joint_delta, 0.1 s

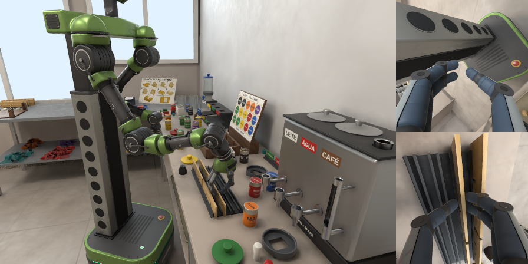R joints 8 25 84 17 -86 144, 623 -284 835, -18 -10 -98, -85 -49 20, 12, tips 0 -15 146, 12 14 147, -12 14 147. L joints 2 -56 130 0 -74 -142, 41 163 731, -49 -42 -77, 59 49 -64, 12, tips 0 15 145, 12 -14 146, -12 -14 147. Torso joints 577. Base. Camera 762 -1048 1358, -26 90 -34, 96 28 0

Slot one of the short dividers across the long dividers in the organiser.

R499499500500501500498t500502500i500498500m500498500 L500500500500500500501t500499500i500500500m500500500 B500500500
